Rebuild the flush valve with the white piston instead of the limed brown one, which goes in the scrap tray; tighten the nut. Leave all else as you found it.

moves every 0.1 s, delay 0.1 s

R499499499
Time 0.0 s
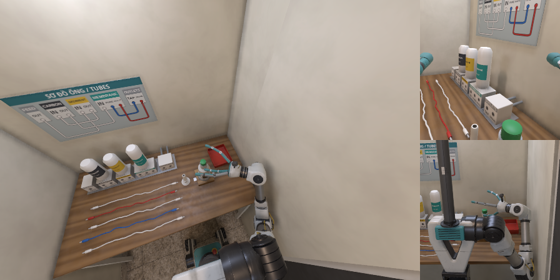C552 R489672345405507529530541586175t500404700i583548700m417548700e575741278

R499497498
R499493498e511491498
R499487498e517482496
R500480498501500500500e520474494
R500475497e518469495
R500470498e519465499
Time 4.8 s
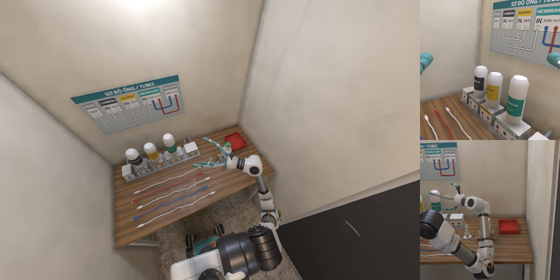C552 R485669356405506529529542586175t500404700i583548700m417548700e587733289

R499474499e506472496
R499474499e507471496
R499472499e507470497
R499473499e507470497
R498475498e506472496
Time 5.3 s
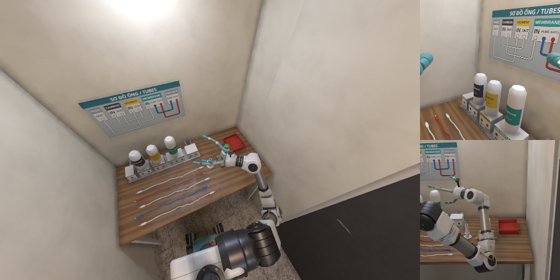C552 R485669359405506529529542586175t500404700i583548700m417548700e588733292

R498475498e506473496
R499475499e506473496
R499474499e506472497
R499474499e507471497
R499474498e507471497
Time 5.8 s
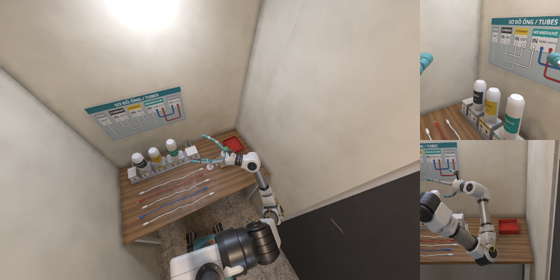C552 R484669361405506529529542586175t500404700i583548700m417548700e590730293

R499474498e507471497
R499476498e507472496
R499479499e507473494
R499484499e507478492
Re506486494
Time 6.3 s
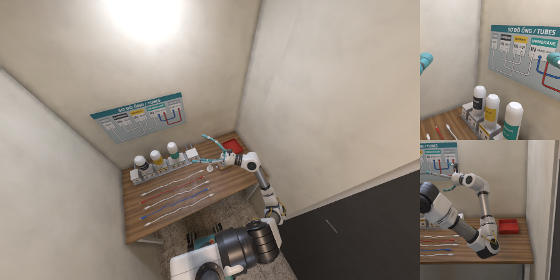C552 R484671362405506529529542586175t500404700i583548700m417548700e593728292

hold
hold
hold
R498498498
hold
R499498498499500500500t500502500i498499500m502499500
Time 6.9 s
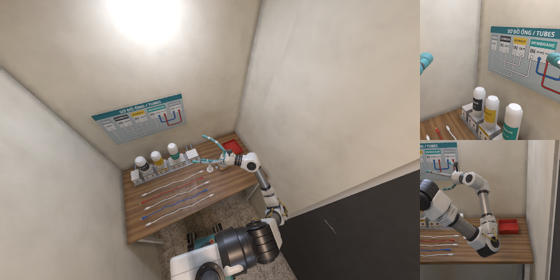C552 R484671362405506529529542586175t500404700i583548700m417548700e594728292

R501500501493501500500t500508500i493496500m507496500
R505502505484501499500t500512500i490494500m510494500
R509506510471503499500t500511500i490494500m510494500
R513508514460505499500t500511500i491495500m510495500
R515510517453509499500t500511500i490495500m510495500
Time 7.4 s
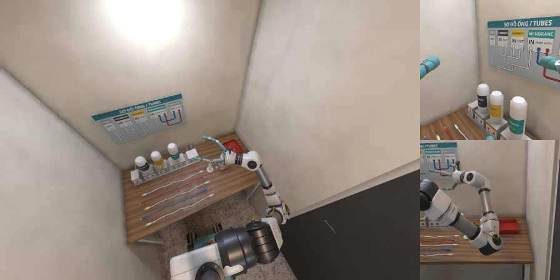C552 R486673364405513529531560573153t500417700i572541700m428541700e600722295

R516510518451511498500t500511500i491495500m509495500
R516510518450513498500t500511500i491495500m509494500
R516510519451515498500t500511500i491494500m509494500
R516510519451518498500t500511500i491494500m510494500
R516511519452520497500t500511500i490494500m510495500e512466516
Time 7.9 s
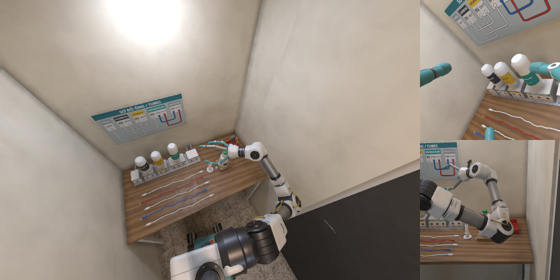C552 R494680373411536527539592507118t500435700i557533700m443533700e609704303

R516511518453523497500t500511500i490495500m510494500
R515511518455524497500t500511500i490495500m510494500
R515511519456527497500t500512500i490494500m510494500
R515510519457528496500t500512500i490494500m510494500
R515511519458530496500t500512500i490494500m510494500
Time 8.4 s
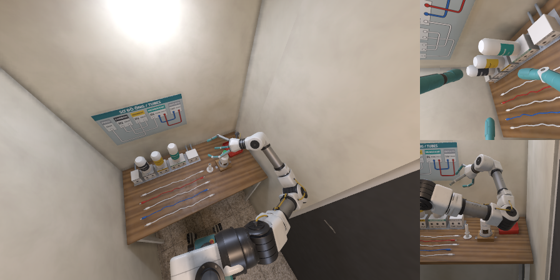C552 R502687381421557524530569435082t500454700i542524700m459524700e611691311

R515511519459532495500t500511500i489494500m511494500
R514511519461534495500t500505500i495497500m505498500
R514511519463536494500t500504500i495497500m504498500
R514512518465537494500t500507498i492495498m508495498
R514512518466538493500t500501500i498499500m502499500
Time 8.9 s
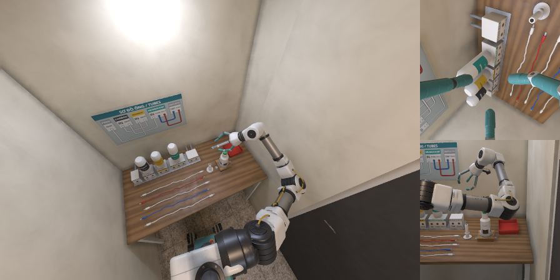C552 R510694390437575519490517402057t500466700i531518700m470518700e606684320

R514512518468540493500t500499500e482492520
R514512519470542492500e481491520
R513514518472543492500
R513514518474544491500
R513516517476545490500
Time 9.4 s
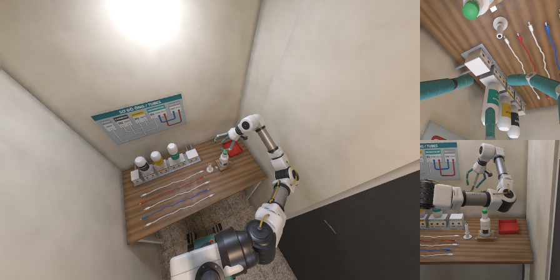C552 R518701398455588514434478428054t500467699i529517700m471517700e598680328

R512517517478546490500
R512519516480546489500
R511520516482547489500e483488514
R510523515485548488500e483487514
R509526514487549487500
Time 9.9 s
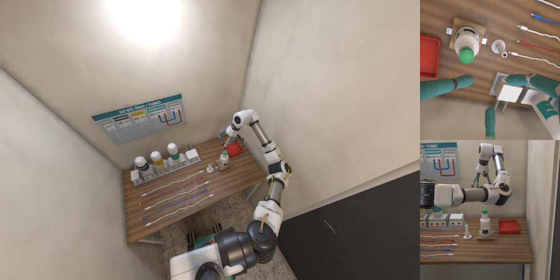C552 R525711405477597507403477496054t500467699i529517700m471517700e590675335

R507531511489548487500
R505534509492546487500
R502532505495537489500
R500525501497526492500
R499514499499514496500
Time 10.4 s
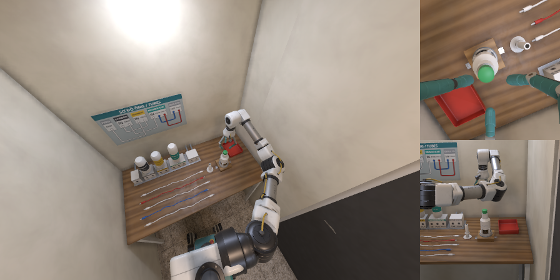C552 R530725409498600500420498559054t500467699i529517700m471517700e582676339

R499506498
hold
hold
R499498498500500500500
R499499498
R499504499500501500500
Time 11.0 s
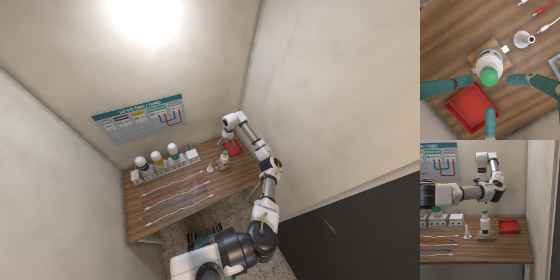C552 R530728409500600500425500566054t500467699i529517700m471517700e581677340

R500512499500503500500
R501522499500504500500
R501531499500505500500
R501535499
R500535499
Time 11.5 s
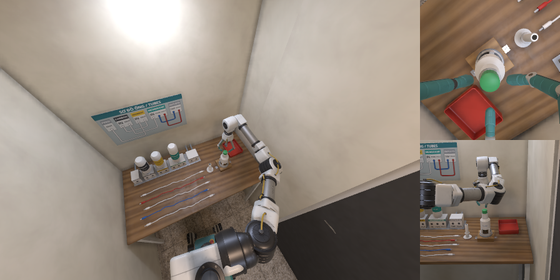C552 R531738410500600499428500570054t500467699i529517700m471517700e582681338

R500528499501501500500
R499521498
R499511498
hold
hold
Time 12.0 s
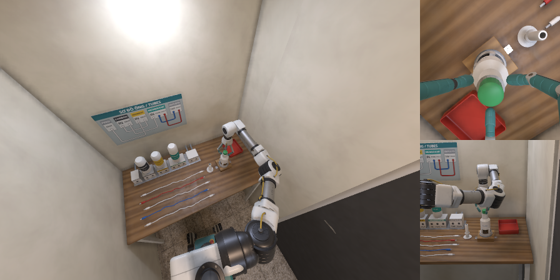C552 R531747410500600500429500570054t500467699i529517700m471517700e582685337

hold
hold
hold
R499498497
R498497497
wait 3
Ri499499500m501499500
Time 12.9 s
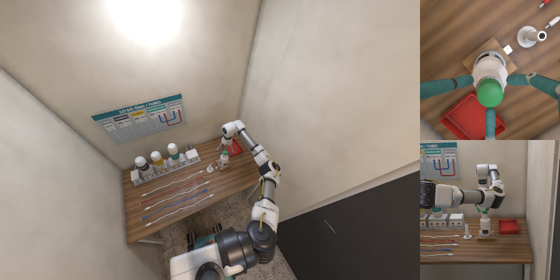C552 R530747409500600500429500570054t500467699i529517700m471517700e582685337

Rt500506500i494497500m506496500
Rt500512500i489494500m510494500
Rt500512500i490494500m510494500
Rt500506499i492495498m508495498
Rt500516494i478487491m524486490
Rt500519493i475485489m527484488
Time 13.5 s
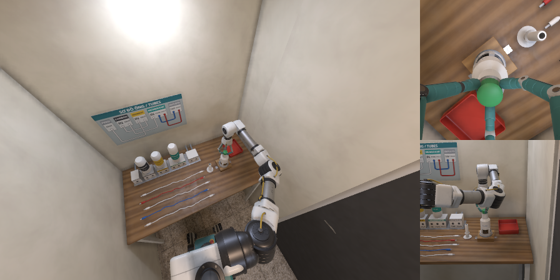C552 R530747409500600500429500570031t500479699i518511699m480511699e582685337

R499498498500495500500t500519493i475485489m528484488
R499497498500487500500t500523491i470482486m533482485
R499497498500475500500t500524491i468481485m535480484
R499497498500465500500t500524491i467481484m536480483
R499497498500453500500
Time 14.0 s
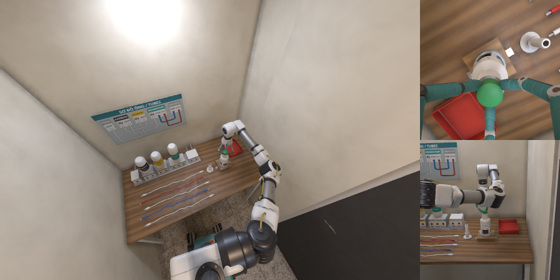C552 R530747409500600500414500551029t500480698i517510698m481511699e582684337

R499497498500443500500
R499497498500436500500
R499497499500433500500
R499497499500432500500t500527490i466479483m539479481
R498497498501432500500t500531488i461476480m543477478
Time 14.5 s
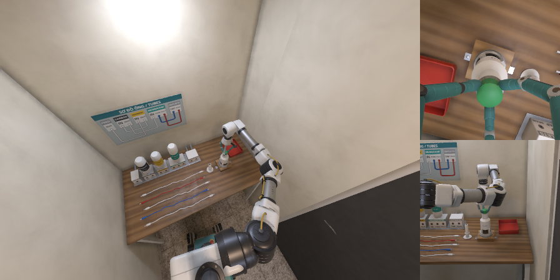C552 R530747409500600500404500471029t500480698i517510698m481510699e583682337

R498497498501432500500t500525491i467481484m536481483
R498497498501432500500t500527490i465480483m538479482
R498497498500431500500t500531488i460477479m542476478
R498497498500431500500t500535485i456475475m547474474
R498497498500431500500t500537484i453474473m548473472
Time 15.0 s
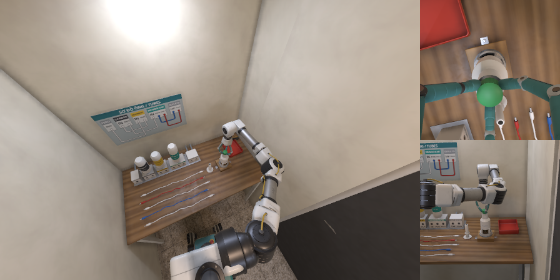C552 R530747409500600500486500401028t500480698i518510698m482511699e583679338

R498497498501432500500
R499497497501432500500t500536484m548472472
R499497497501432500500
R499497497500431500500
R499497497500431500500
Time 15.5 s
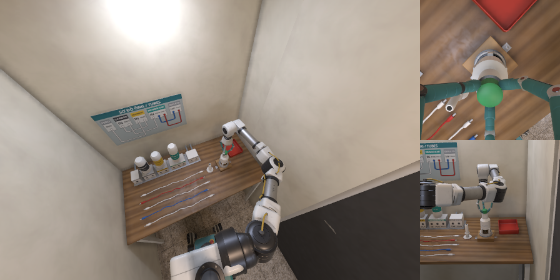C552 R530746409500600500570500429028t500480697i517510698m482511699e584677338

R499497497500431500500
R499497497501432500500
R500497497501432500500
R500497497500432500500
R500497498500432500500
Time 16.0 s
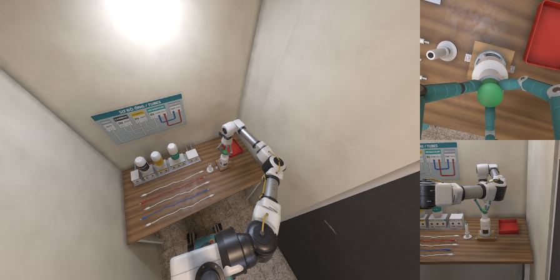C552 R530746409500600500594500534028t500480697i517510698m482511699e585675338

R500497498500432500500
R500497498500432500500
R501497498500431500500t500531488i458475477m544474476
R501497499500431500500t500535485i454473473m549472471
R501497499500432500500t500534486i455474475m547473474
